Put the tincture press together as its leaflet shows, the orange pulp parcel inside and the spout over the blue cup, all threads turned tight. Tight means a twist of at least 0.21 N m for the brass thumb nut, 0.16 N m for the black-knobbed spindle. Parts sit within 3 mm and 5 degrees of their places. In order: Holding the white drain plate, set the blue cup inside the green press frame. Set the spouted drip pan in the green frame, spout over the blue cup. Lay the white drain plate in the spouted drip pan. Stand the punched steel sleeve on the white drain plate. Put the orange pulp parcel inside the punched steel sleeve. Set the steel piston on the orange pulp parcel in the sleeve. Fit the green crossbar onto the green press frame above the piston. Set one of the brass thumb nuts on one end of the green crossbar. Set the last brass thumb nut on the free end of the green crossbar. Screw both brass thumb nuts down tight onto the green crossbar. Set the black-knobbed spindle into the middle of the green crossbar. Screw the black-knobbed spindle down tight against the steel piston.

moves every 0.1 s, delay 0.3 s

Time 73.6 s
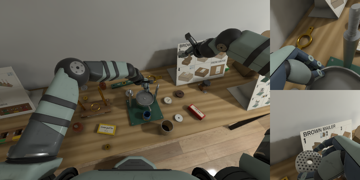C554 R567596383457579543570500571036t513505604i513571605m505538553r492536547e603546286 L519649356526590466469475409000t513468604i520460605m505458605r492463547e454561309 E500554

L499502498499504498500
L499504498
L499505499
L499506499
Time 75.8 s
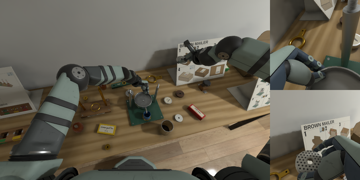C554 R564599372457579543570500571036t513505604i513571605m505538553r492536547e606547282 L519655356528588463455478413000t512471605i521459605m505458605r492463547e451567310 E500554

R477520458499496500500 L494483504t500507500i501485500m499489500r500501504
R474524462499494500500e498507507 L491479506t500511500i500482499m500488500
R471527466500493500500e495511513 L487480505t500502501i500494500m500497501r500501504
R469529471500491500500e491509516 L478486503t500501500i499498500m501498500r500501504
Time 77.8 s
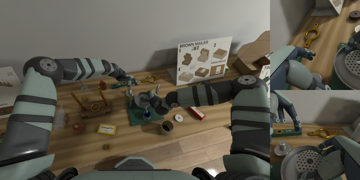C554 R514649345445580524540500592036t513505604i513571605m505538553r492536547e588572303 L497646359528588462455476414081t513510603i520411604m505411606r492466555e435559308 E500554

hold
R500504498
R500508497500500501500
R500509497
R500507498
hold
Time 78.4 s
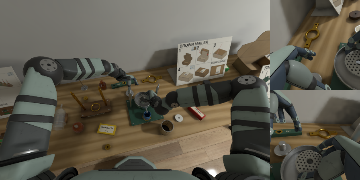C554 R514650345444580524540500592036t513505604i513571605m505538553r492536547e588572303 L497646359528588462455476414081t513511603i520411604m505411606r492466555e435559308 E500554

hold
R500499499
hold
Rt500509500i500492500
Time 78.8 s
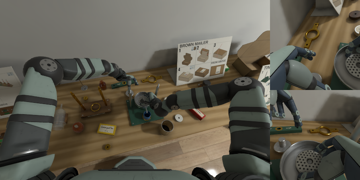C554 R514653344444579524540501592036t513506604i513571605m505538553r492536547e588574303 L497646359528588462455476414081t513511603i520411604m505411606r492466555e435559308 E500554

Rt500503500i500497500
Rt500499500i500501500
hold
Rt500499500i500501500 L500498499
Rt500499500 L500488499501500499500
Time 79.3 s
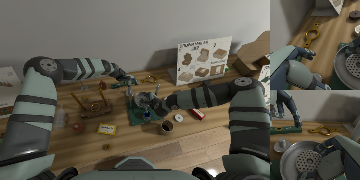C554 R514653344444579524540501592037t513505604i513572605m505538553r492536547e588574303 L497646359528588462455476414081t513511603i520411604m505411606r492466555e435559308 E500554

R499498499t500497500i500503500 L499475498501500498500e491490496
R499489499t500494500i500507500m500499503r500499502 L499461498501499497500
R500480497t500496500i500506500m500500505r500499504 L499452498501499497500
R503480489500498500500m500500505r500499504 L500447497501499496500
R505485479500496500500m500500505r500499505e515494492 L502448495501499496500
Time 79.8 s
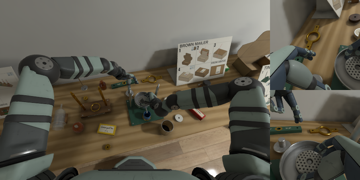C554 R514653344444579524540501592040t513503604i513574605m505538553r492536547e588574303 L497641359529588462455478413081t513511603i520411604m505411606r492466555e433556306 E500554

R508493466500493501500m500500504r500499505 L507457488501499495500
R512498457500491501500m500499504 L513469480501499495500
R518500456500490502500 L520489471502499495500
R523500463501490502500r500500501 L525506465502499495500
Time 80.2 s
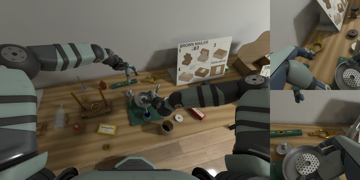C554 R516645340443579522538501593047t513499604i513580605m505537558r492534551e592570301 L498619358535587464456482412081t513511603i520411604m505411606r492466555e428545302 E500554

R526499478501491502500 L528519462501499495500
R527499492501492501500 L527526463501499495500
R523500500501493501500 L526528464501499496500e506517510
R520501505501494501500 L525528463501499496500
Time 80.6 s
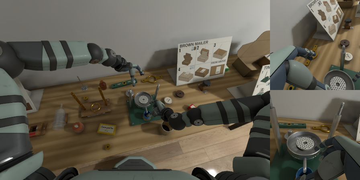C554 R523645323439578514524501597046t513499604i513580605m505536562r492534555e609573288 L506613348542585467456487411081t513510603i520411604m505411606r492466555e424541299 E500554

R523503515500493501500 L525528462501500496500
R527506525500491501500 L525528462501500496500
R524510536500490501500 L526528463502499496500
R517514544500490501500 L526528464502499496500
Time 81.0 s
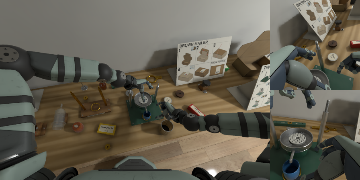C554 R533645322436577509514500599046t513499604i513580605m505536562r492534555e619573273 L518625332547583469457492410081t513510603i520411604m505411606r492466555e427547303 E500554

R511514547500490501500e483504530 L524527465501499496500
R508513543501491501500 L521525468501499496500
R506509532501493501500 L516518475501499497500
R504505520500496501500 L511511481501500498500e512521503
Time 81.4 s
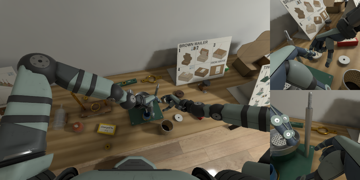C554 R543650337435576499500500600046t513499604i513580605m505536562r492534555e617571275 L530637316552580472457496410081t513510603i520411604m505411606r492466555e436557308 E500554

R501502509500498500500 L505505489e504512501
R499500502 L501501496500500499500
hold
hold
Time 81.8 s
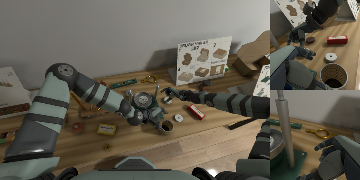C554 R546654351434574492489500599046t513499604i513580605m505536562r492534555e611574284 L538646305556578473458499409081t513510603i520411604m505411606r492466555e444568310 E500554

hold
hold
hold
R498500499 L499500500
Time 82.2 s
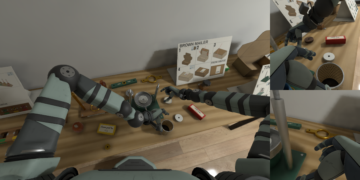C554 R547654352434575492488500599046t513499604i513580605m505536562r492534555e610574285 L538646304557578473458499409081t513510603i520411604m505411606r492466555e444568310 E500554

hold
R499499499
L499499499
hold
L501503498t500496501i500503501m500503500
L504510496t500495502i500502501m500502500
L507515495t500490502i500504501m500504500r500500499
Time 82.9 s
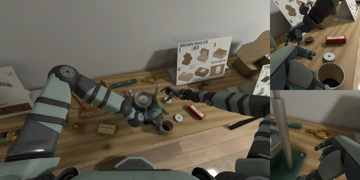C554 R546654352434575492488500599046t513499604i513580605m505536562r492534555e610574285 L538646305557578473458499409081t513510603i520411604m505411606r492466555e444568310 E500554

L508516495t500499500i500501500m500501499r500500501
L507514495t500499500i500504500m500504500
L506513495t500497499i500505499m500507500r500500501
L504509497t500492500i500506499m500510500
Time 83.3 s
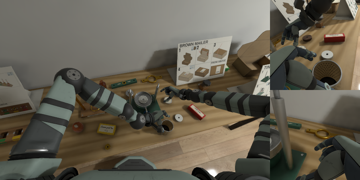C554 R547654352434575492488500599046t513499604i513580605m505536562r492534555e610574285 L541651303556578473458499409076t513503605i520416606m505414606r492466555e447572310 E500554

Lt500490500m500511500
Lt499492500i500505499m500511500
Lt499499500i500499500m500501500
Lt500493501i500502501m500502500r500500499
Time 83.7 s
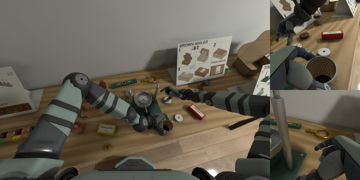C554 R546654352434575492488500599046t513499604i513580605m505536562r492534555e610574285 L543656302557578473458499409064t513500605i520423606m505422605r492466556e450577310 E500554

Lt500485500i500504500m500505499r500500497
Lt501482500i499507500m500507499
Lm500508499
Li499508500m500509499r500500498
R499493499 L499493498r500500498
R499481499 L499482499r500500498
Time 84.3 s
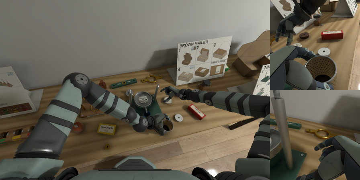C554 R546654352434575492488500599046t513499604i513580605m505536562r492534555e610574285 L543656302556578473458499409061t513497605i520423605m505424605r492466554e450577310 E500554

R499468498 L499470499
R499456498 L499461499r500500498
R499450498 L499456499
R500449499 L499453499e493465496
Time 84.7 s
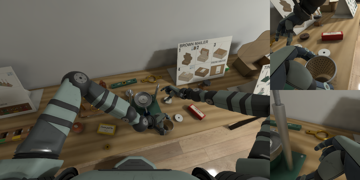C554 R546651352434575492488500599046t513499604i513580605m505536562r492534555e611572284 L543652302557578473458499409061t513497605i520424605m505424605r492466551e450574310 E500554

R500457499 L499458499t500484499r500499498
R499469499 L499468499
R499482499 L499481499
Re501501499 L499492499
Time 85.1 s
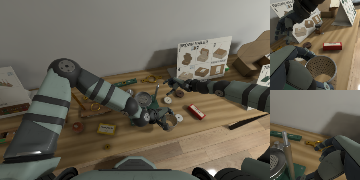C554 R547631352434575492488500599046t513499604i513580605m505536562r492534555e615562278 L543635303557578473458500409061t513497605i520424605m505424605r492466550e448560309 E500554

R499498499 Lr500499499
R499499499
hold
hold
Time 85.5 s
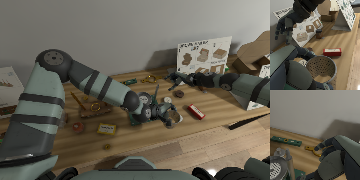C554 R547622352434575492488500599046t513499604i513580605m505536562r492534555e616559275 L543626303557578473458499409061t512497604i520424605m505424605r492465548e447553308 E500554

hold
hold
R498499499 L499498499
hold
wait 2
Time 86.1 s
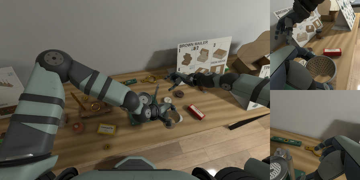C554 R547622352434575492488500599046t513499604i513580605m505536562r492534555e616559275 L543626303557578473458499409061t512497604i520424605m505424605r492464547e447553308 E500554

Lt502484500r500499500 B500498502
B500493507
B501486514
B502479522
B502472529
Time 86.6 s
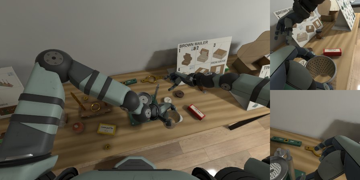C554 R546622352434575492488500599046t513499604i513580605m505536562r492534555e616559275 L543626303557578473458499409061t512497604i520424605m505424605r492464547e447553308 E500554

L501500499 B503465536
B504459542
B504454547
B504450551
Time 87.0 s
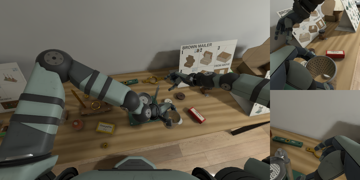C554 R547622352434575492488500599046t513499604i513580605m505536562r492534555e617559275 L544626303557578473458500409061t513497605i520424605m505424605r492463547e448553308 E500554

B505447555
B506444559
B507442561
B507440562
